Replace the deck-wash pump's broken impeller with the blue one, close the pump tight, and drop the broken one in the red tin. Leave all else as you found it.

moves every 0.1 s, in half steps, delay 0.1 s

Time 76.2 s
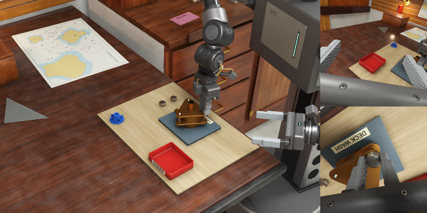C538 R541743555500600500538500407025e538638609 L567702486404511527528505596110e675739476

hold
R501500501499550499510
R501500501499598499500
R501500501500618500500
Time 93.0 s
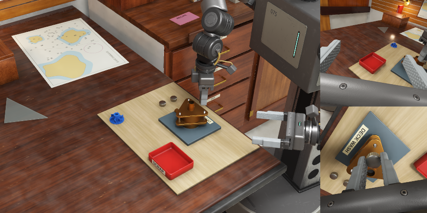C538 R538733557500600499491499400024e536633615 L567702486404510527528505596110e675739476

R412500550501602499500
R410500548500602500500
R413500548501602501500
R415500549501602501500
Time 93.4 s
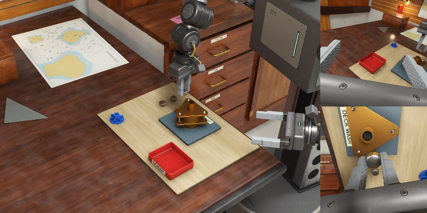C538 R520731567501600500425500434024e525637626 L567702486404511527528505596110e675739476

R416502548501600501500
R420508546500600500500
R434522537500602500500
R450538528500602500500
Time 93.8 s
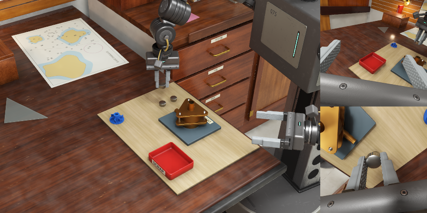C538 R502732577500600500400500504024e517643635 L567702486404511527528505596110e675739476

R470558516501602501500e475552507
R485574508501602501500
R496584502500600500500
R500584500500598500500
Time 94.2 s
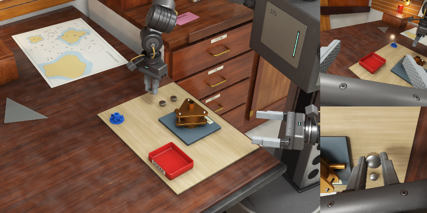C538 R494744581500600500431500572024e511655638 L567702486404511527528505596110e675739476

R501574501500584500500
R500558500500566500500
R500534500499536501500
R503516500
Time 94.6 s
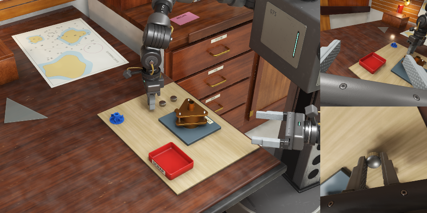C538 R494760582501600500486500599024e507669637 L567702486404511527528505596110e675739476

R500504500
R500502500500500500511
hold
hold
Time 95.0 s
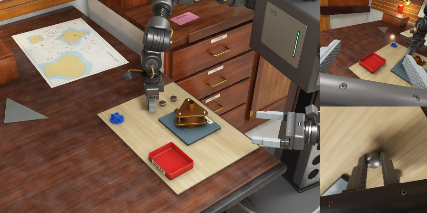C538 R494762582500600500491500600024e507671638 L567702486404511527528505596110e675739476

hold
hold
hold
R500470500500488500500
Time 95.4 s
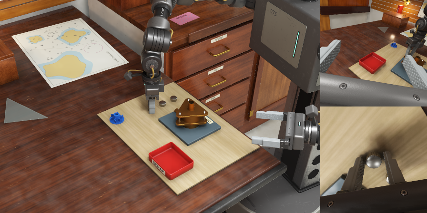C538 R494762581500600500491500600035e507671638 L567702486404511527528505596110e675739476

R500440500500478500500
R500416500500470500500
R503408500500466500500e520420502
R510404495497462503500e523416507
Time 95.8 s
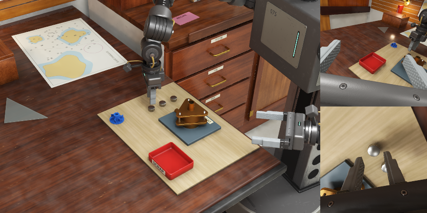C538 R494749581500600500474500597035e508664638 L567702486404511527528505596110e675739476

R522408488495458509503e522426517
R547434475485456519500e514446526
R570462461479458527505
R586484453473462530500
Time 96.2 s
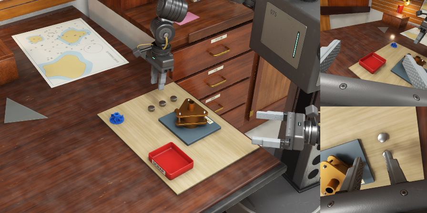C538 R502732577490599491445502583040e512648642 L567702486404511527528505596110e675739476

R592494449470464533503
R595496449468464533500
R594496450469464531500
R572504463477470522500
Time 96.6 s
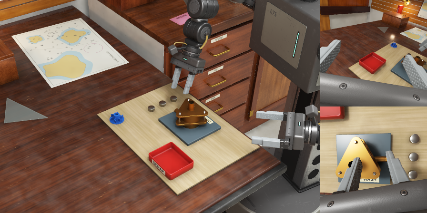C538 R521731567473590465424502564043e514645642 L567702486404511527528505596110e675739476

R547512475484476515500e506508473
R519512488
R506506497499496501500
hold
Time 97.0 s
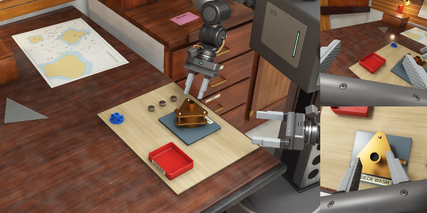C538 R530732562470583452415500553043e516645636 L567702486404511527528505596110e675739476

hold
R497512497
R494528495
R492536490
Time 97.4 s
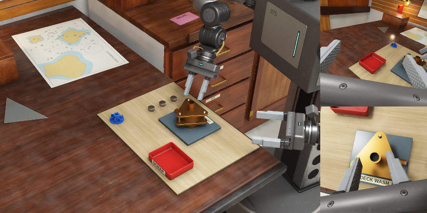C538 R530734561471583452415500553043e515647635 L567702486404511527528505596110e675739476

R492536490
R495532490
R497526492
R497514497
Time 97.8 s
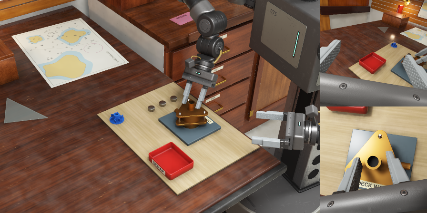C538 R529742559471583453415500553043e513653633 L567702486404511527528505596110e675739476

hold
hold
R500500500500500500460
R500500500500500500460
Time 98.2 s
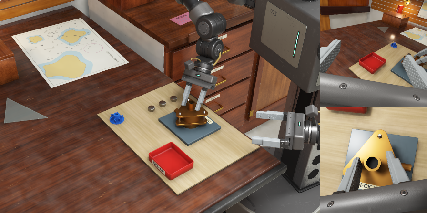C538 R528743559471583452415500553043e513655632 L567702486404511527528505596110e675739476

R500500500500500500460
R500500500500500500465
hold
hold
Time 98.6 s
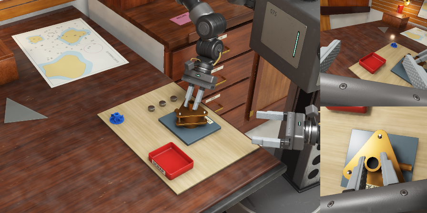C538 R528743559471583452415500553023e513655632 L567702486404511527528505596110e675739476

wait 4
R500486500
R500470500
R500446500
R499430507
R483436531499506501500
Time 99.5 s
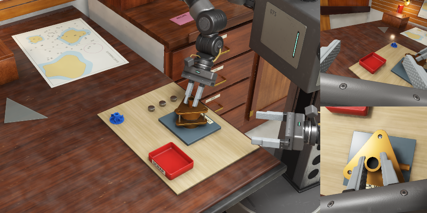C538 R528737559471583453415500553023e514651634 L566702486404511527528505596110e675739476

R463452558499512501500e495462565 L499500504500500500497
R447476579500516500500e487478580 L486502528501504496500
R441490589500516500500e483492590 L473504554501510490491
R441496592500518500500e483502590 L460506577501516484500
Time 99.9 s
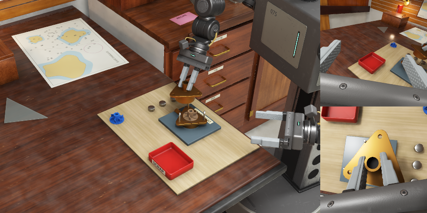C538 R521728570467583455419500559023e513643646 L566702488405511528529504596107e674738475

R441496592500518500500e486504596 L453510593501518482494
R442496591500518500500e492506595 L455512600502518480500
R441494592499518501500e496510599 L456512605502516477493
R442496591500518500500e500512598 L458514605499516475500
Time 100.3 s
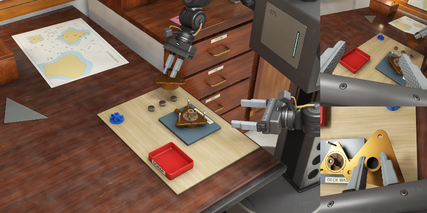C538 R508727589462583460428500569023e510645667 L556704507411523540541499591095e660731468

R443496589500518500500e505514596 L461516605494514473491e379440482
R446496586500516500500e509516592 L465518606493512472500e379418482
R454494574499514501500e512516579 L470522605493508469490e375402492
R472494545e508510545 L474528600490504467500e364394506
